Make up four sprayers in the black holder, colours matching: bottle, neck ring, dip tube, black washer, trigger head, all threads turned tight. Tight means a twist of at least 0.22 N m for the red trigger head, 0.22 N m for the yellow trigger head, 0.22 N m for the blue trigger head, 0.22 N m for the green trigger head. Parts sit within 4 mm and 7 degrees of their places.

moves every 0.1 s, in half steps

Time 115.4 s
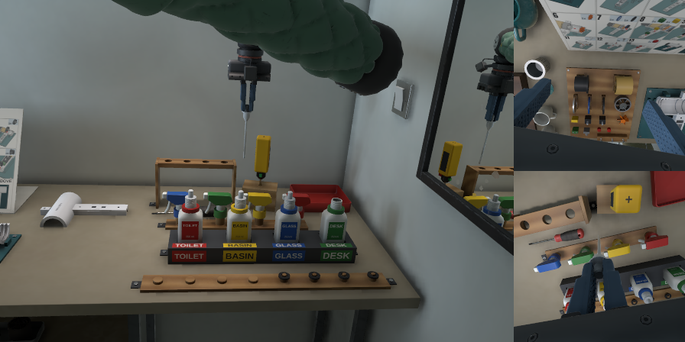C521 R500566543500600500599500510011e546515423 L260572515500600500600500491110e210521397

R584490426e552488442
R581492428e547486443
R586492427e547486438
R584494428
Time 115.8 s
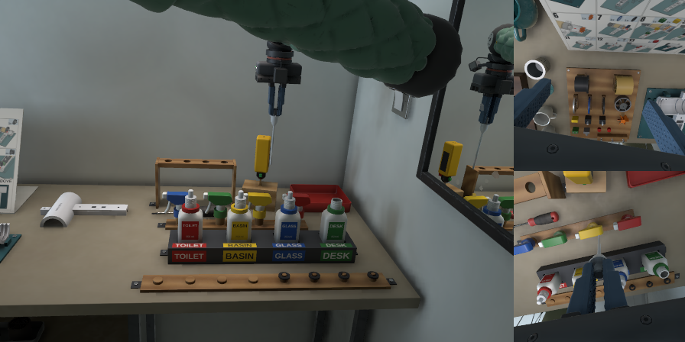C521 R519565527500600500599500510011e560511406 L260572515500600500600500491110e210521397

R583496427
R584496426
R583498427
R586500425
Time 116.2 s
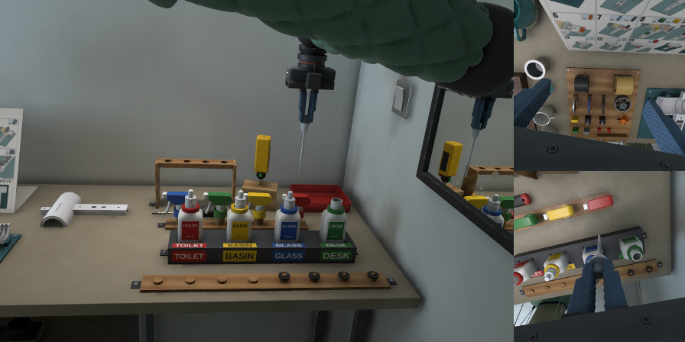C521 R535565513500600500599500510011e570507388 L260572515500600500600500491110e210521397

R583504427
R578506433
R563512444e517484455
R548514457e510488473
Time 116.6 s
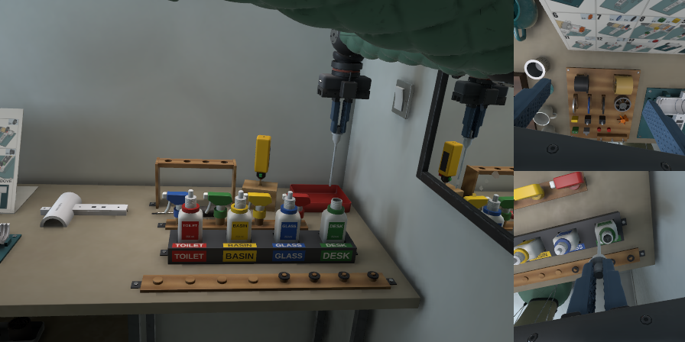C521 R554567497500600500599500510011e577502372 L260572515500600500600500491110e210521398

R523514478e501502494
R506514491e496508508
R499510498
R499502498
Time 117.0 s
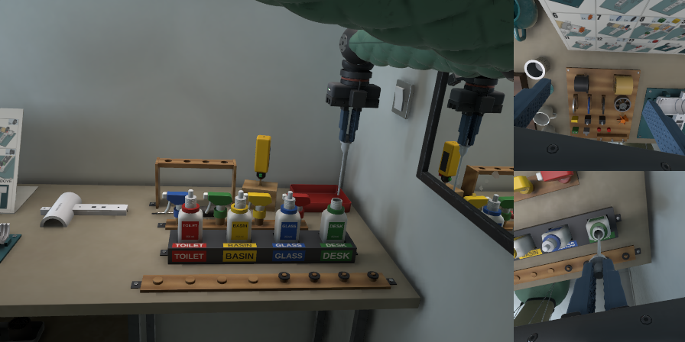C521 R557570495500600500599500510011e578501369 L261572515500600500600500491110e211521398

R498498497
hold
hold
hold
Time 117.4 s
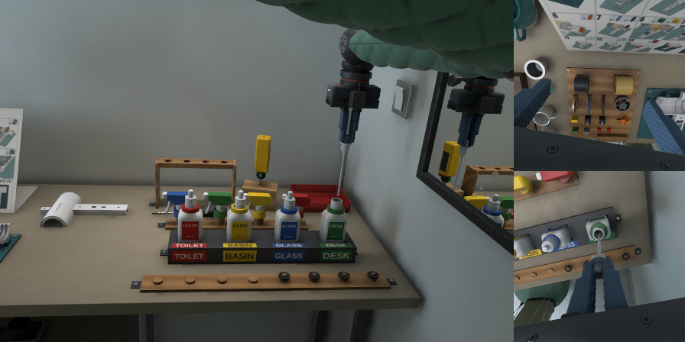C521 R557570494500600500599500510011e578501369 L261572515500600500600500491110e211521398

hold
hold
R497498500
R496496501
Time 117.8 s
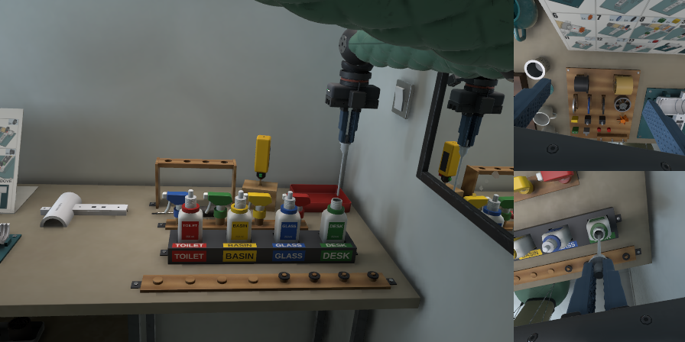C521 R557570495500600500599500510011e578501369 L260572515500600500600500491110e211521398

hold
hold
hold
R499516496
R499540496
